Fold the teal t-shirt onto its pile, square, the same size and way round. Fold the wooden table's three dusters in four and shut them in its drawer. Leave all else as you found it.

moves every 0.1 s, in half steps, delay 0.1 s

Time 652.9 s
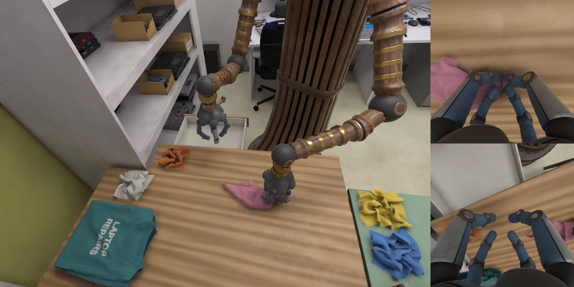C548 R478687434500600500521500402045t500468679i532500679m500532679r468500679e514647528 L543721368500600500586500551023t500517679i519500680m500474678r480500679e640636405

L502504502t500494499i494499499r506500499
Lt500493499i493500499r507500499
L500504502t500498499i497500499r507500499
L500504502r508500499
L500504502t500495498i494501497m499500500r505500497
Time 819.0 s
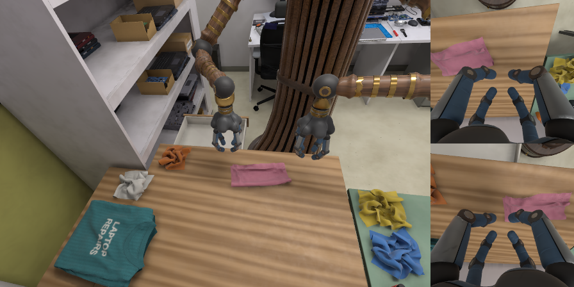C548 R494683414498598482564487424044t500468679i532500679m500532679r468500678e469622528 L578677392495598483587513547044t500532679i532500679m500468679r468500679e678582373

R490488513 L524488492
hold
hold
R500498502 L500498502
Rt500498501i503500501m500502501r497500502
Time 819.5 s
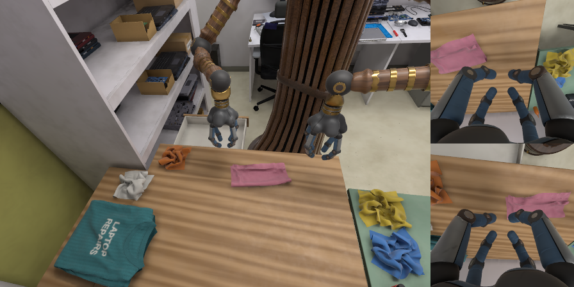C548 R491679417498598479564485424044t500468679i532500679m500532679r468500678e468622532 L584674389494598481589515544044t500532679i532500679m500468679r468500679e685576375

Rt500482505i525500507m500517505r476500507 L501498504
Rt500458507i561500506m500545507r440500506
Rt500438502i584500492m500564501r404500485
Rt500447496i578500479m500559495r412500472
Rt500465493m500537493
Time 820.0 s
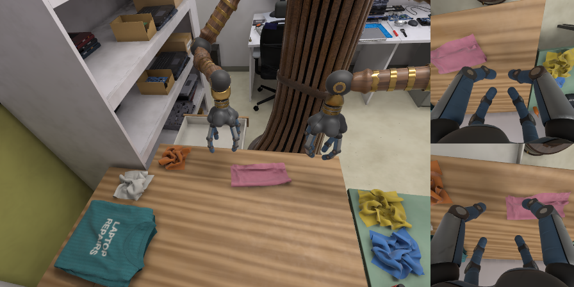C548 R491679417498598479564485424128t500426686i588500686m500573686r410500685e468622532 L585674389494598481589514544044t500532679i532500679m500468679r468500679e685576375

Rt500483495i521500488
Ri515500488r493500494
Ri512500491m500502499
hold
R502500502t500506500m500498500
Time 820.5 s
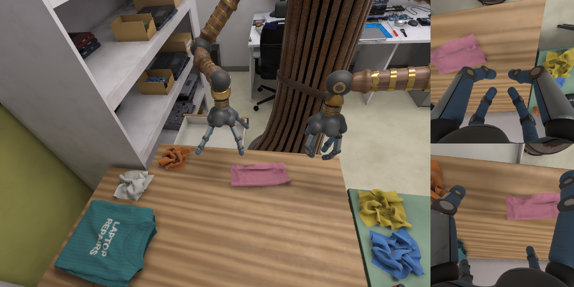C548 R491679417498598479564485424196t500389679i642500660m500609679r354500658e468622532 L585674389494598481589514544044t500532679i532500679m500468679r468500679e685576375

R508502499502496500500t500512500m500492500
R515504494502492502500t500512500m500489500
R520506489502488502500t500509500m500489500
R524508490502486500500t500506500m500490500
R524508490504486501500t500505500m500490500
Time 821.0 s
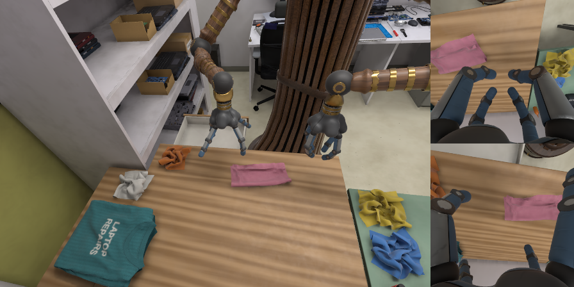C548 R494681415498598481568487428176t500403679i646500657m500598679r354500658e468621529 L585674389494598481589514544044t500532679i532500679m500468679r468500679e685576375

R526510490504486503500t500505500m500490500
R528512488504484503500t500506500m500490500
R528514488504484503500t500507500m500490500
R528514488502484500500t500508500m500489500e501488468
R529516486502482500500t500508500m500489500
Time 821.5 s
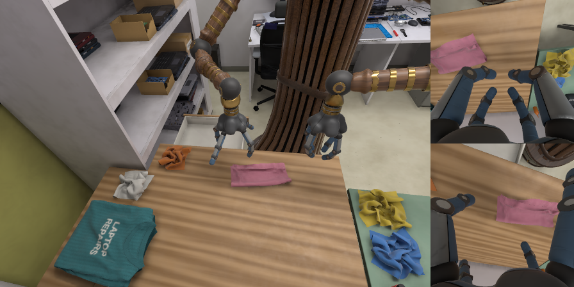C548 R501684411499599485578491438151t500413679i646500657m500583679r354500658e468619521 L585674389494598481589514544044t500532679i532500679m500468679r468500679e685576375

R527516486504482503500t500507500m500489500
R530518489504482503500t500507500m500489500
R530518489504482501500t500508500m500488500
R528520488504480501500t500508500m500488500
R528520488504480503500t500508500m500488500
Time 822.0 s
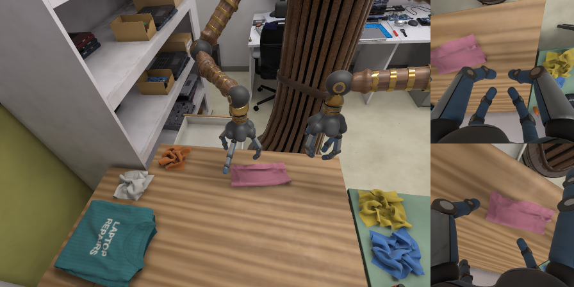C548 R509690407500599489588495452122t500425679i646500657m500566679r354500658e470617512 L585674389494598481589514544044t500532679i532500679m500468679r468500679e685576375

R528520488504482503500t500511500m500487500
R526520488504482503500t500512500m500487500
R526522490504482503500t500512500m500487500
R526522492504482501500t500513500m500487500
R526522492504482501500t500513499m500493499
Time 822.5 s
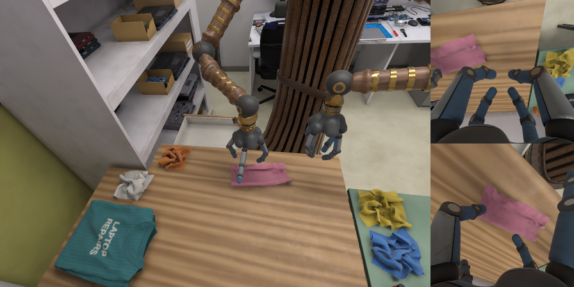C548 R517696403499600493595499469086t500442679i646500657m500547680r354500658e474615502 L585674389494598481589514544044t500532679i532500679m500468679r468500679e685576375

R524522492502482500500t500513499m500493499
R522522491502484500500t500512500
R517520493502484500500t500502500m500497499
R519520495502484500500t500505498i497500503m500488496r502500502
R517522495504486501500t500504500i500501500m500499500r500500499
